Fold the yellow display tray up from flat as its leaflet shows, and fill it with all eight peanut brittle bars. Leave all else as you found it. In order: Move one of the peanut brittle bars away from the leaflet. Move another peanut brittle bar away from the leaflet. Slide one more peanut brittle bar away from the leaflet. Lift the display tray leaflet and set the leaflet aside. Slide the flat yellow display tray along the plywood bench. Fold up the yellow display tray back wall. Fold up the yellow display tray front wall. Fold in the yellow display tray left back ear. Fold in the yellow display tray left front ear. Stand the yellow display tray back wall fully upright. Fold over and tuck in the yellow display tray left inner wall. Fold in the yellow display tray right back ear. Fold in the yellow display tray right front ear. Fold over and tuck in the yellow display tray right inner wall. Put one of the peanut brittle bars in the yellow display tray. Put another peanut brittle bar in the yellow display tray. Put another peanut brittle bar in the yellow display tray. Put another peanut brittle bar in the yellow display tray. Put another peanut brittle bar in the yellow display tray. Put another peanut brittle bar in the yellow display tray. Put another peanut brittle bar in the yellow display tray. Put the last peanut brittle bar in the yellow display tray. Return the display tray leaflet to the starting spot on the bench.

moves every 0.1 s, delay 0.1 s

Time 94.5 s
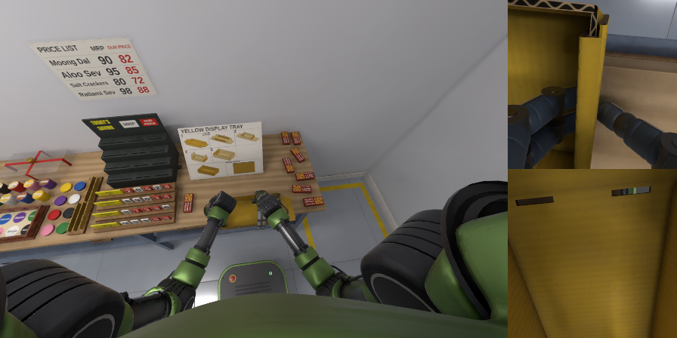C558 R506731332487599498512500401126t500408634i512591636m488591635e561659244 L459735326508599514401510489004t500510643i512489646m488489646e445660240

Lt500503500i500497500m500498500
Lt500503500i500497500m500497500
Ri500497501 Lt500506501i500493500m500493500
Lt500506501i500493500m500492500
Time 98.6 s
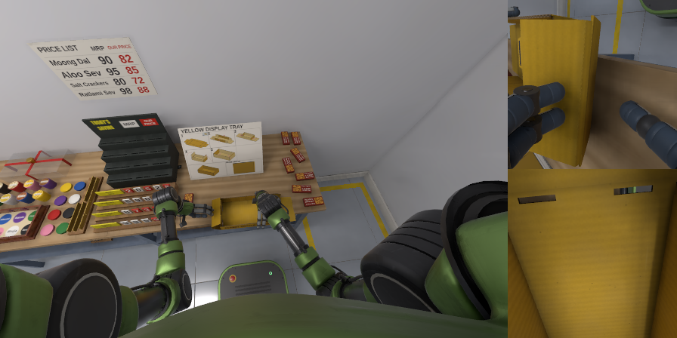C558 R506730332487599498512500401126t500410636i512587638m488586639e561659244 L444727325576565502436576493043t500531645i512470646m488471647e443660246

Ri500497502 L511499501t500496500i500504500m500503500
Rm500497502 L522497502500500502500t500493498i500505499m500505499
L530494502501499506500t500497500i500503500m500503500
L532491502501498512500t500492498i500506499m500506499
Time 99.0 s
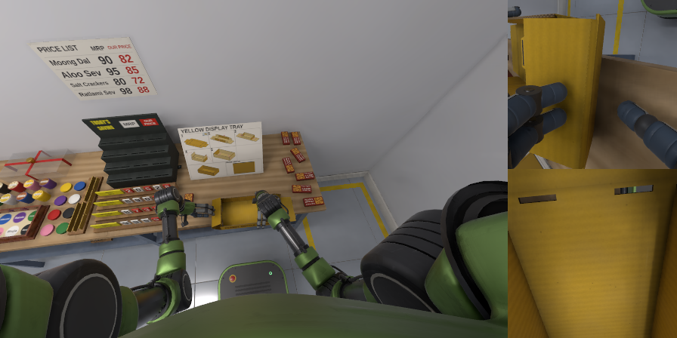C558 R506730332487599498512500401126t500411636i512587638m488586639e561659243 L447726325576565502435576493038t500528645i512472646m488473646e443660245

L531489502502497520500t500490497i500508498m500508498
L529490501502496528500t500502501i500500501m500499501
L524495501503496534500t500506502i500497501
L520501501504496537500t500507502
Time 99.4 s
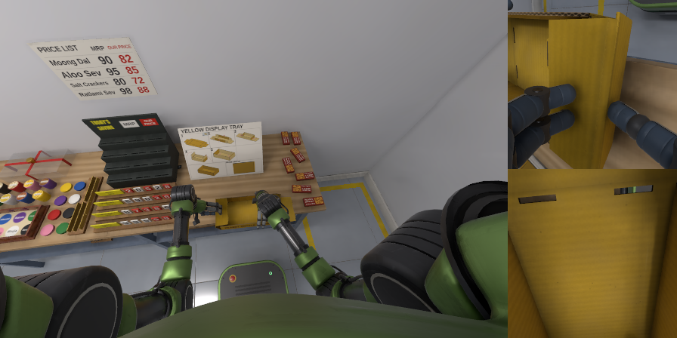C558 R506730332487599498512500401126t500411636i512586638m488585640e561659244 L457724326561579504422561491025t500522644i512478645m488478645e445660240

L515510500504496537500t500504501m500498500
L512517500504497536500i500499500
L509522500504498532500
L507523500504499527500i500499500
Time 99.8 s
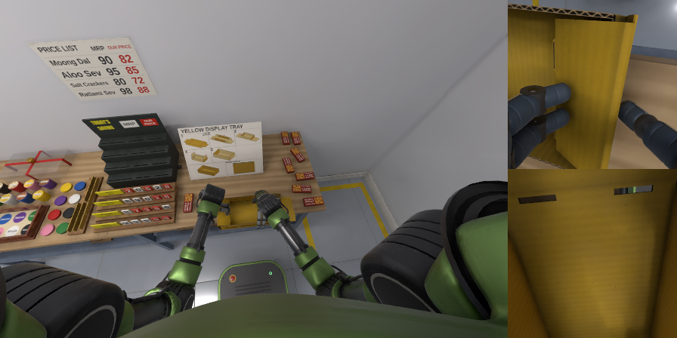C558 R506730332487599498512500401126t500411636i512586639m488585640e561659244 L461727327523597509404524489037t500529646i512474646m488474647e445660240

L504517499502500518500t500499500
Lt500498500
L500503499
L500501499i500501501
